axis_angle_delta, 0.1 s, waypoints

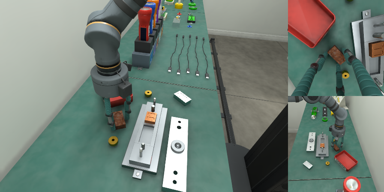R 645 211 22, -1 0 -100, -86 -50 1, 58. Camera 472 563 462, 16 -73 -66, -97 -24 2

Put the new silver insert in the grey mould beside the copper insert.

position: 0.0 0.0 0.8; rotation: -0.13 -0.99 -0.08 0.3; gripper: 6.8
